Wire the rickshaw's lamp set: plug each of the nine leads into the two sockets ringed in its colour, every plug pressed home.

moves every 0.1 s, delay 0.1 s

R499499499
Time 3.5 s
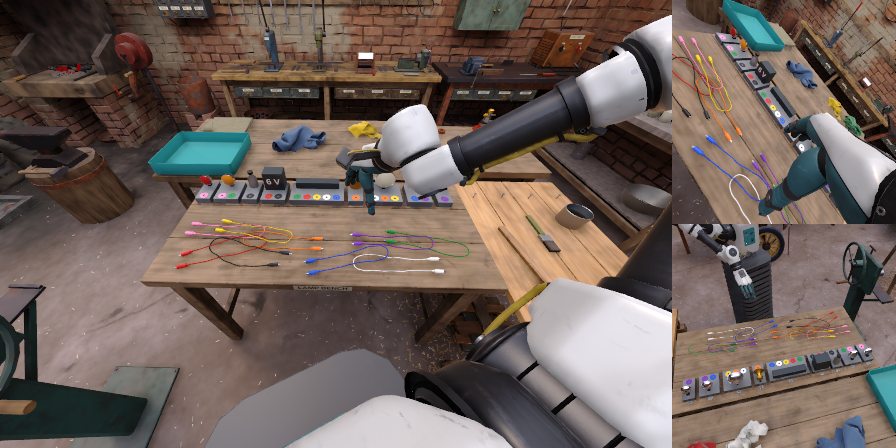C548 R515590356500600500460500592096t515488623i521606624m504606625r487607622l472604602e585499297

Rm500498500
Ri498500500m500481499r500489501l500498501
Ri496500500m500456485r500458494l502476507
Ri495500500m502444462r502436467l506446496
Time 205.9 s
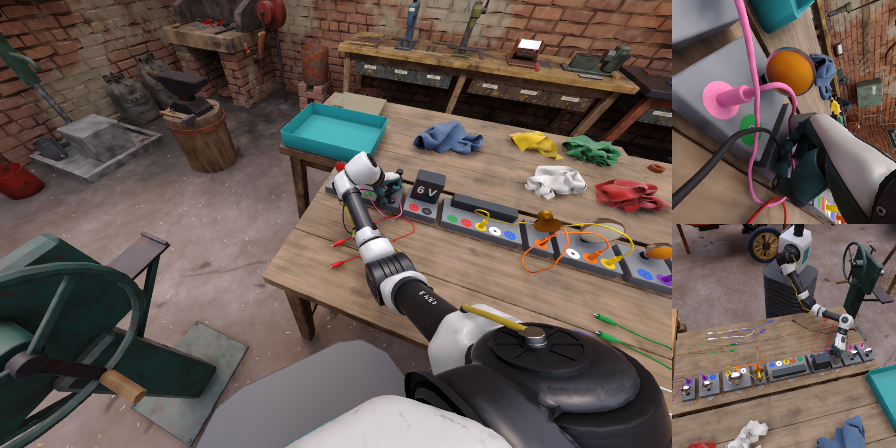C551 R551640392544587479544500590003t517533606i518558608m506543574r490540566l479539560e533612303

Rt501502499m500500497r500500497l501500497
Rt500502499i500497499m500500497r500500497l500500498
Rm500500497
R499498498t500503499i500496499r500501498l500501499
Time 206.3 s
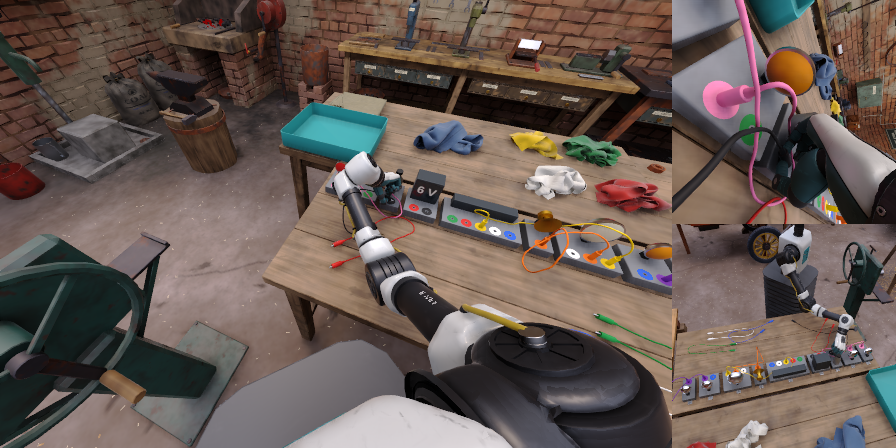C551 R551640392544587479544500590002t518533606i518558608m506543570r490540562l479539556e533612303

R494496495t500505497i501494497m500500497r500501498l500501498
R488493491501500500500i501493497m500500497r500500497
R483489486504503502500t500506498m500500497r499500497l500501498
R482487482508506503500m500500497l500501498
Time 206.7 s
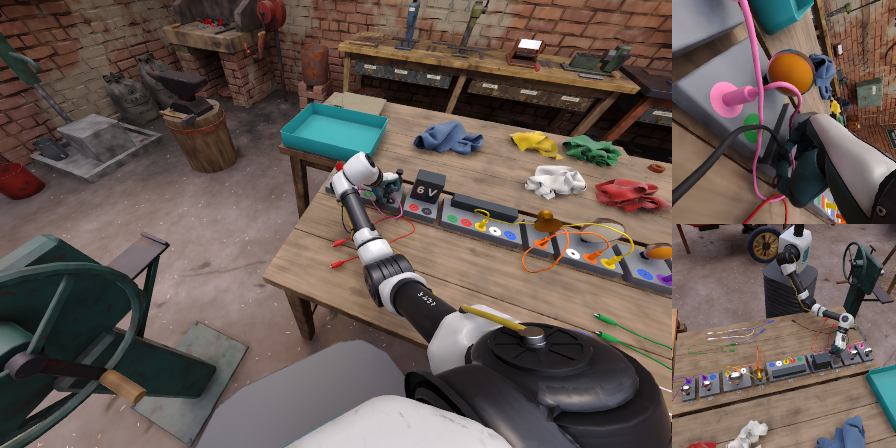C551 R549639391544587479544499590002t517534606i518558608m506543567r491541560l479540554e532613302

R485487482514512505500
R489489483519517507500t501507497i501492496m500501498r500501498l500501498
R493490483523520509500t501506497i501493496
R495491482524521510500t501507497m500501499
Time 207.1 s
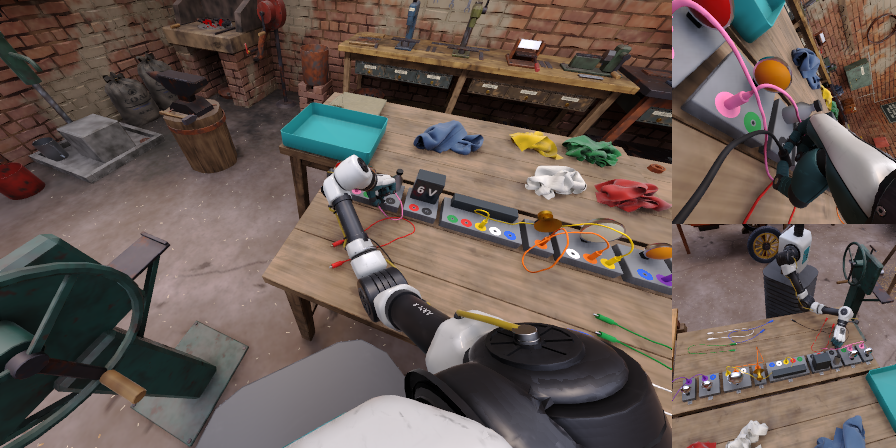C551 R542635384535593490558487580002t517534607i518557608m506544564r490541558l478541552e529618296

R498492482525522510500t501506497m500501499r500501499
R502492484525522510500
R506492489525522510500r500502499
R509491495525522509500
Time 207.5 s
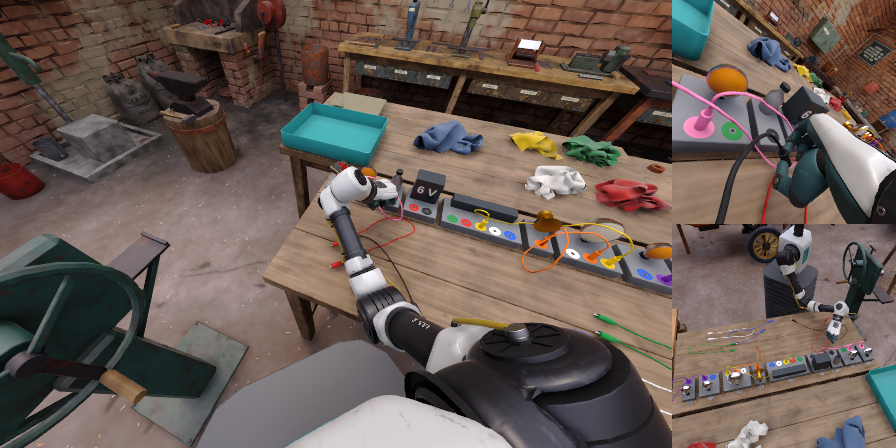C551 R541632378520596519584473547003t517534606i518557608m506545563r490542556l478542551e530624285

R510492500526522509500
R510493503526522510500
R510495506526522510500
R509496507525522510500
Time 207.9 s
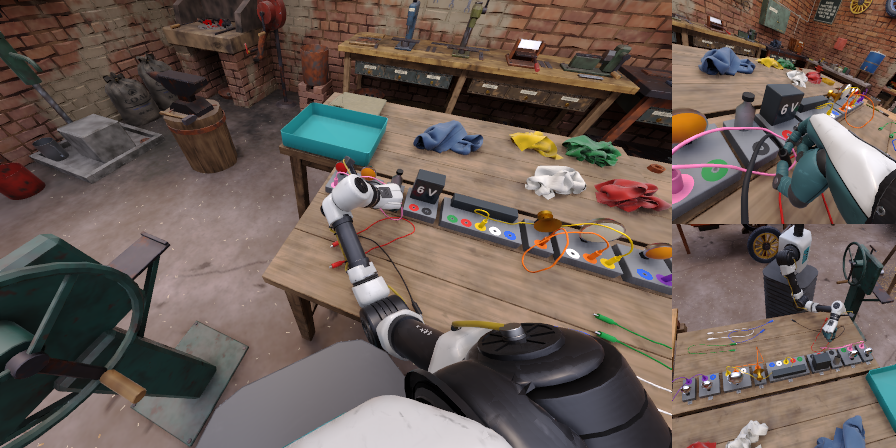C551 R545629380518587547597476509003t517534606i518557608m506545563r490543556l478542551e531625284

R508498509524521509500
R508500510522519509500
R508502510520517507500
R507503509516513506500
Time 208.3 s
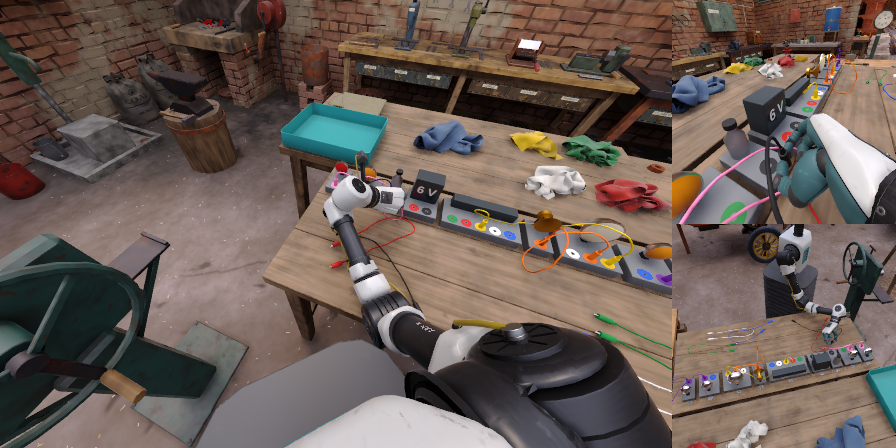C551 R549629385524570567596491475003t517534606i518557608m506545563r490543556l478542551e532624287

R505504509510509504500
R504504509506505503500
R502502505
hold
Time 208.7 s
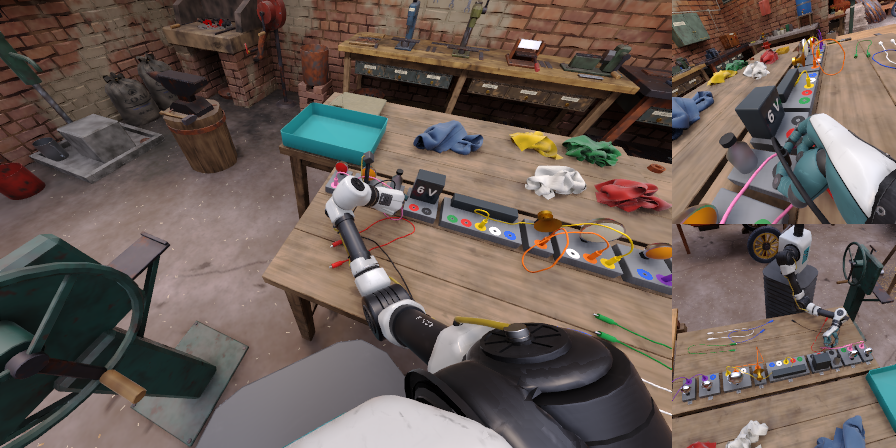C551 R552630389528563573593500464003t517534606i518557608m506545563r490543556l478542551e532622289

hold
R501501503498500498500
R502504508495500497500
R502504508496500497500
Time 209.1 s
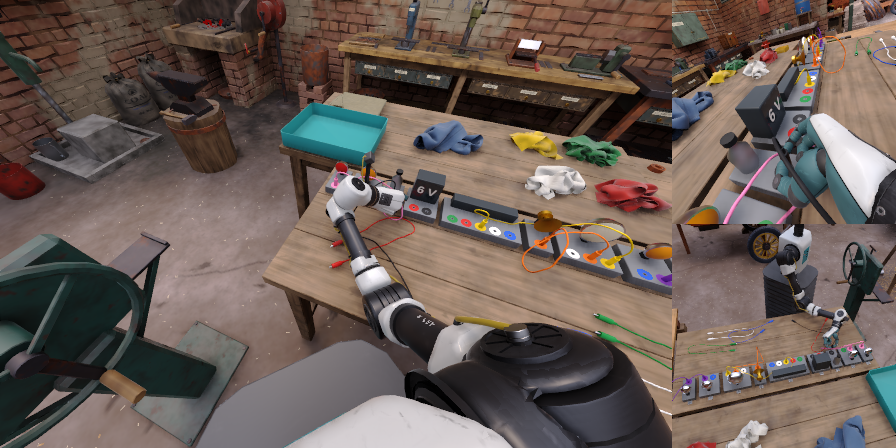C551 R552632391530563572593498463003t517534606i518557608m506545563r490543556l478542551e532621292

R501504504
R500503501
R500503500
R500503499
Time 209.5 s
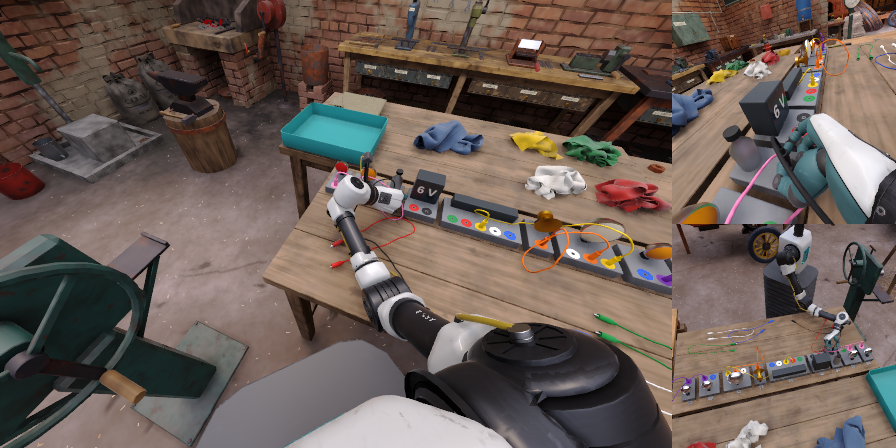C551 R553634393531565570593495463003t517534606i518557608m506545563r490543556l478542551e532620293

R500504498
R499504498
R499504498
hold
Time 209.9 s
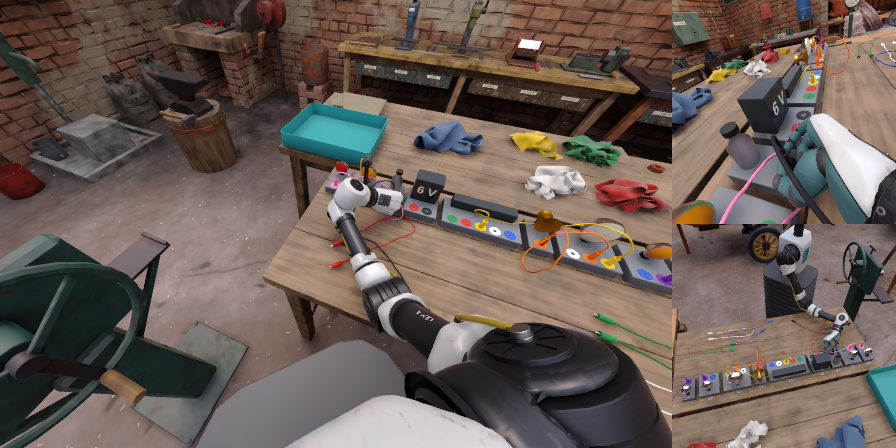C551 R553636393531564570593496463003t518534606i518557608m506545563r490543556l478542551e532620292

Rt501507497i502492496
Rt501509496i502491495
R499501499t500510495i502489494
Rt501511495i502488494
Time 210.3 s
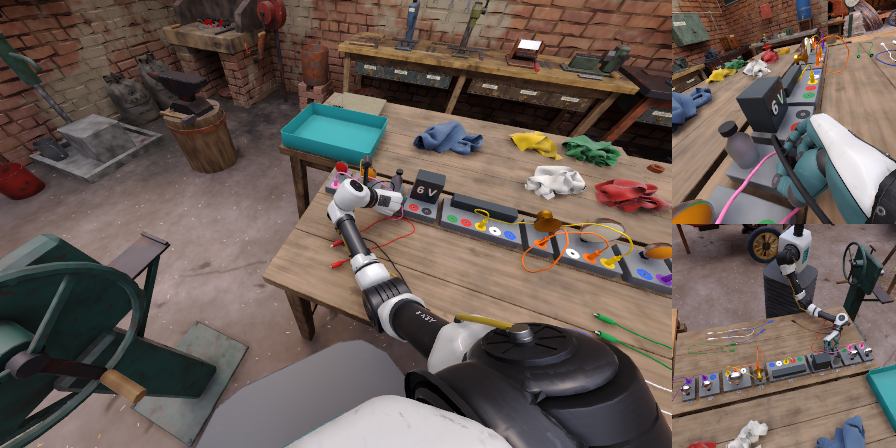C551 R553636393531564570593496463003t518534606i519557608m506545563r490543556l478542551e532620292

Rt501514493i503486492
R499501499498500497500t501517491i503483490
R500502499497500494500i501484489
R499504498497500495500t502518490i504483489
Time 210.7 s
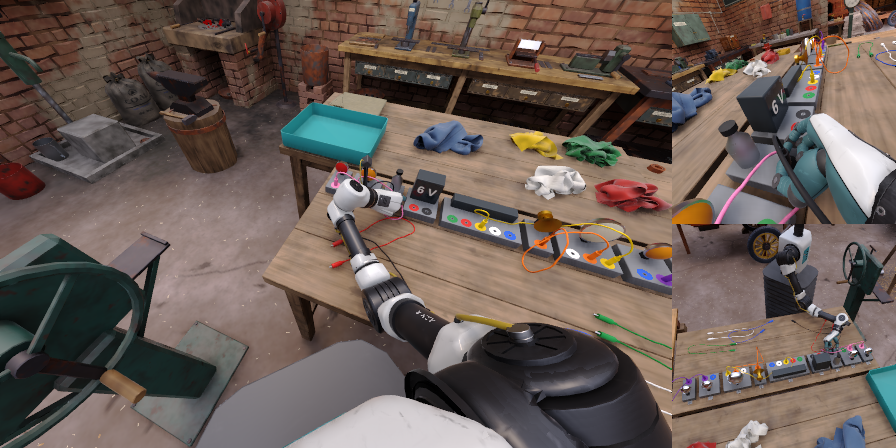C551 R553636393533564569593493463002t518534606i518557608m506545562r490543556l478542551e531620293

R499505498
R499505498
R500505498
R499505497
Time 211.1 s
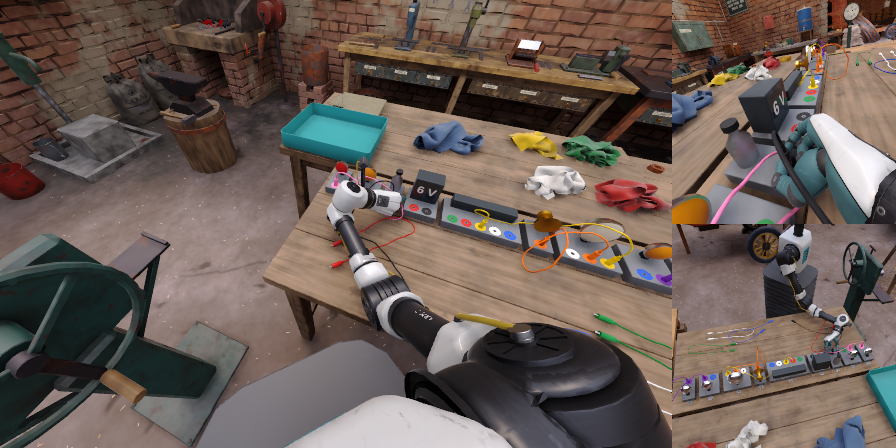C551 R553637393535564568592489463002t519534606i518557608m506545562r490543556l478542551e531620293

R499506497
hold
hold
hold
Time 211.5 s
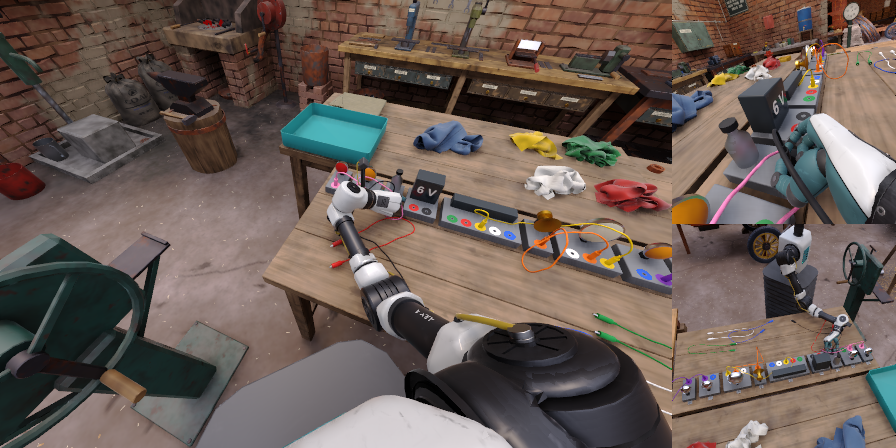C551 R553637393535564568592489463001t520535606i518557608m506545562r490543556l478542551e531620293

hold
R498502499t499515493i503485491m500500501r500499501
R498499500t498507496i501494495m500499505r500498503l500500502
R498498500t498498501i500504499m500501507r500499505l501498504
R499497499t498494503i499507500m500499509r500498506l501497507
